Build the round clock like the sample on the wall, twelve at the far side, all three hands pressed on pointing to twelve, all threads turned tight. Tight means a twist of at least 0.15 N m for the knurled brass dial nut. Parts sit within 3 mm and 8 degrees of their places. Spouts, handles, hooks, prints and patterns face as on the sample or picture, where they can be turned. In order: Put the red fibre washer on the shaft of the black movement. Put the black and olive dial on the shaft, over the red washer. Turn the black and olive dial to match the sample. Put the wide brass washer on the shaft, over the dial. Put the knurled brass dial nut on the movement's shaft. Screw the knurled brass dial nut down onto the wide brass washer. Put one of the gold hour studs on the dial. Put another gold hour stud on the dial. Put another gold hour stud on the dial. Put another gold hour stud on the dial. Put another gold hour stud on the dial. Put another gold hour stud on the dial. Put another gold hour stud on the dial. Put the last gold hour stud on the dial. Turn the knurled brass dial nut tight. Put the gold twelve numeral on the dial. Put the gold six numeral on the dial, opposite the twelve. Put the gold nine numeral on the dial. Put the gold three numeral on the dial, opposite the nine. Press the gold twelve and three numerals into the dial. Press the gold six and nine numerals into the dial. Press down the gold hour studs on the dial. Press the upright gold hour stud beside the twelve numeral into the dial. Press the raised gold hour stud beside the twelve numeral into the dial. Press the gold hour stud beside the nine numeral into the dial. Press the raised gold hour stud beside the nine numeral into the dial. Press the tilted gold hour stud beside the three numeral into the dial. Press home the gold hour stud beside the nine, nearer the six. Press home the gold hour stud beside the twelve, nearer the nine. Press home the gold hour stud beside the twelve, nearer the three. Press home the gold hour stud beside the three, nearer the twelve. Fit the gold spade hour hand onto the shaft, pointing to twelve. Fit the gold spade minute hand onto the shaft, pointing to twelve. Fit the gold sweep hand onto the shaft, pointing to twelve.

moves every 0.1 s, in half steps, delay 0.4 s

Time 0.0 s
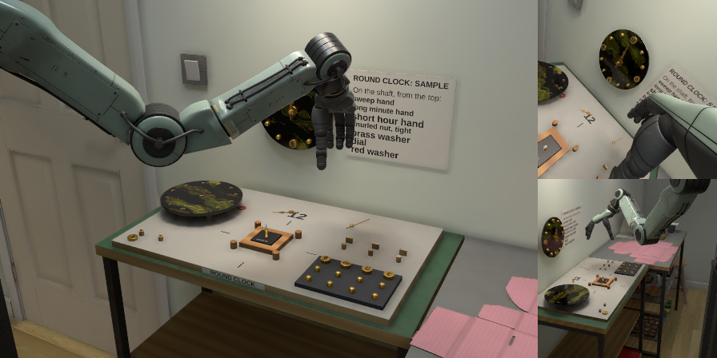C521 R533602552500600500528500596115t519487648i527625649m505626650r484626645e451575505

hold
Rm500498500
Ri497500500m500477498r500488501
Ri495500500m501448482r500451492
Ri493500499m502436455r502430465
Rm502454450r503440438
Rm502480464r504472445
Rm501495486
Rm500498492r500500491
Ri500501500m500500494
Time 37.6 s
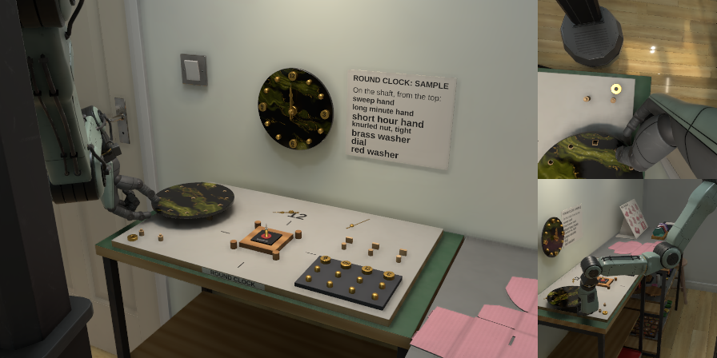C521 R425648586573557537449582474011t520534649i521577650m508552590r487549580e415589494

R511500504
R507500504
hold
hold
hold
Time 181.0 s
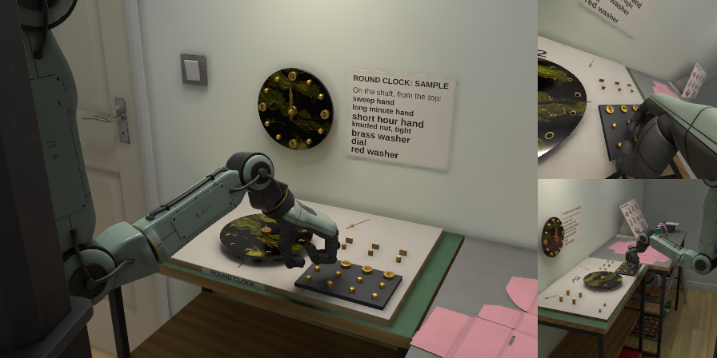C521 R521648507500600500596500527007t522538628i524575630m508552589r486548580e429606440

R500516500
R500512500
hold
R500502500
hold
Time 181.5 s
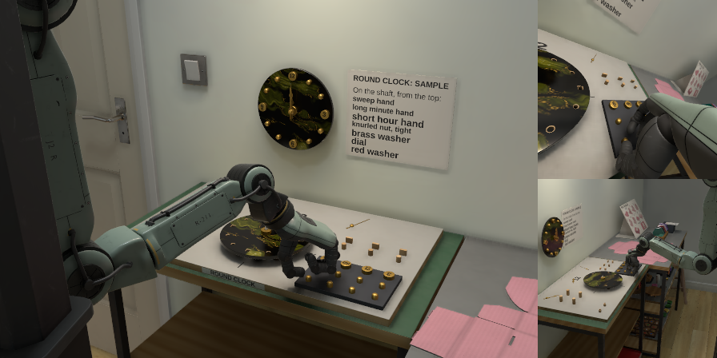C521 R521654507500600500596500527007t522538628i524575630m508552589r486548580e428606439

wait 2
Rt500504500i500497500
Rt500505500i500495500
hold
Rt500503500i501495500
Ri501495500
Rt500502500i501495500
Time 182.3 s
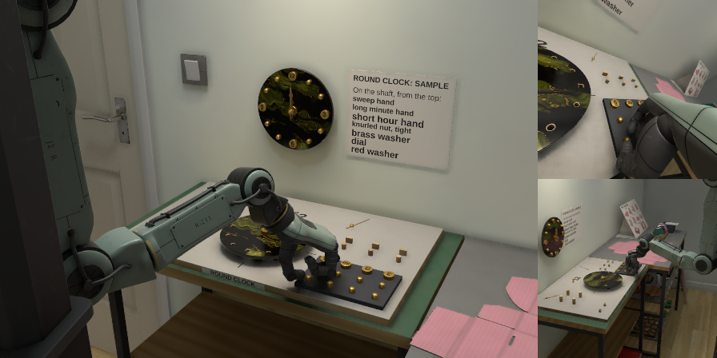C521 R521655507500600500596500527001t522541628i524571630m508552589r486548580e428606439

Rt500499499i500499499
Rt500502498i500498498m500500497r500500497
Rm500500496r500500496
Rt501505499i501497499
R500498500m500500496r500500497
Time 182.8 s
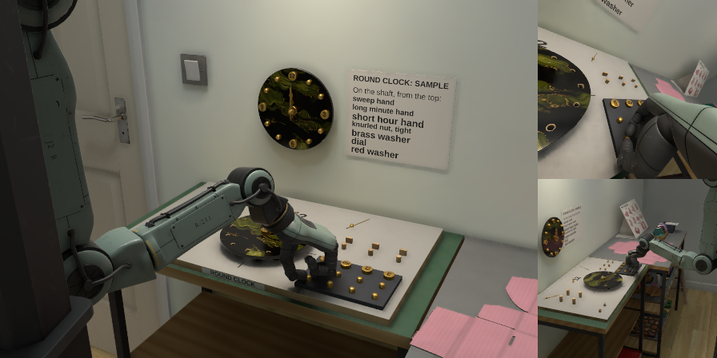C521 R521655507500600500596500527000t522542629i525568631m508552589r486548580e428606439

R500492500m500500496r500500497
R499478502i500496498m500500496r500500497
R499462502m500500496r500501497
R500458521r500501497
R502468552
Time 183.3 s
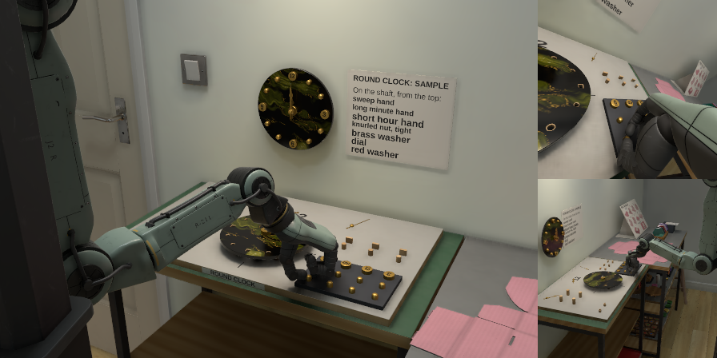C521 R521654507500600500596500527000t522542629i525568631m508552583r486549575e428606439

R501482577m500501498r500501498
R502494587
R501500589
R502498587
R501498586
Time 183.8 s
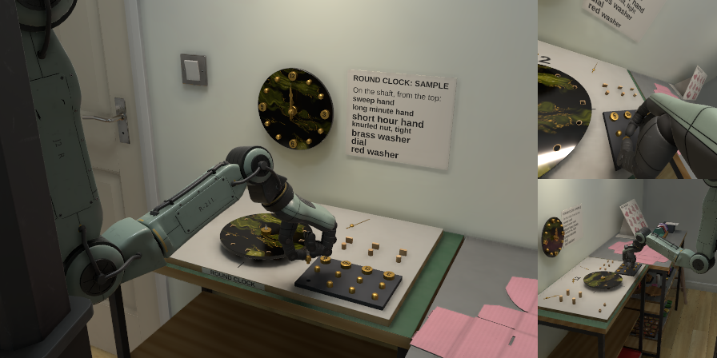C521 R521646517500600500596500527000t523542629i524568631m508552579r486550571e433606445

R501500586
R501500582
R501500573
R499502553
R501504531
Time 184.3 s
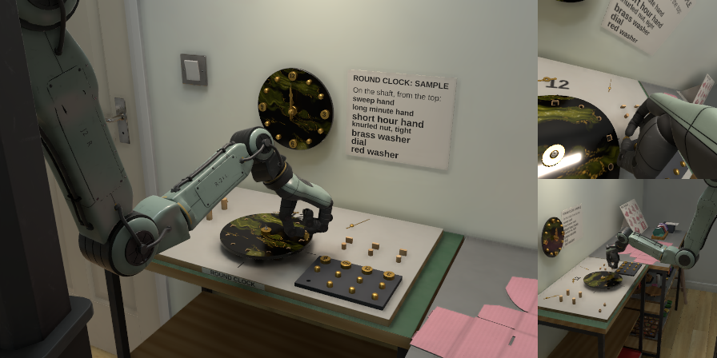C521 R521646541500600499596501527000t523542629i524568631m508553578r486550570e443602460

R499504513
R500502504
R500502500
hold
hold
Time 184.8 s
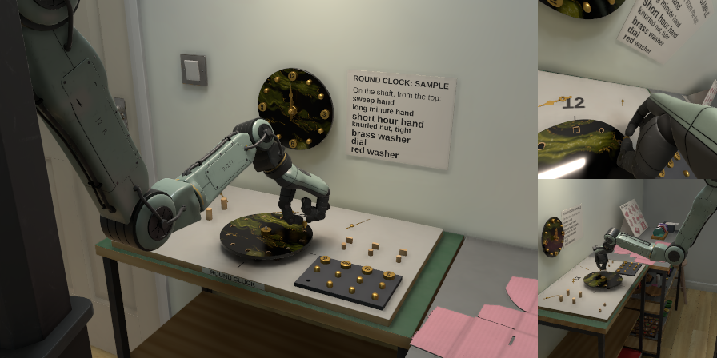C521 R521646554500600500596500527000t523542629i524568631m508553578r486550570e447599470

R500506500
R500512500
R500512500
R500510500
R500508500
R500506500
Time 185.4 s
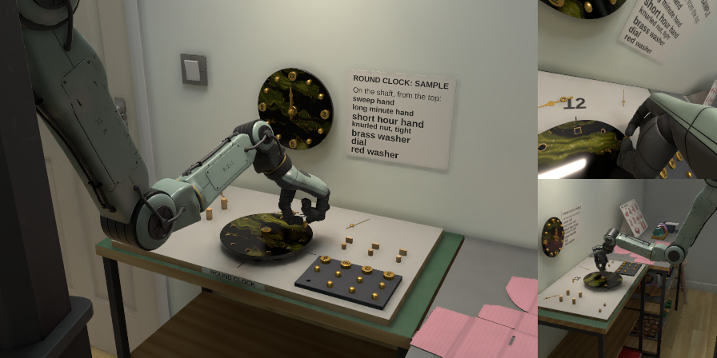C521 R521648554500600500596500527000t523542629i524568631m508553578r486550570e447599469

R500506500
R500508500
R500510500
R500512500
R498514499
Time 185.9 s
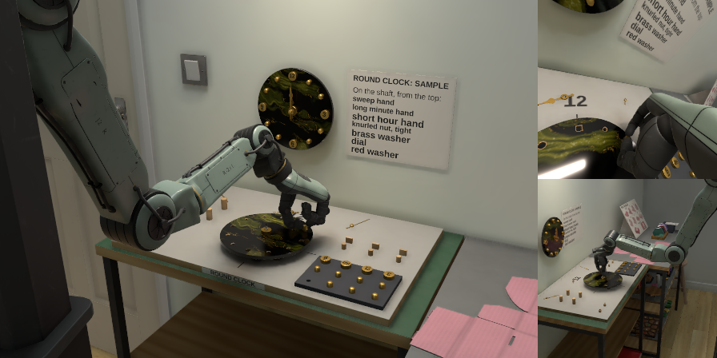C521 R521650554500600500596500527000t523542629i524568631m508553578r486550570e447599469

R498516499
hold
R500514500
hold
hold
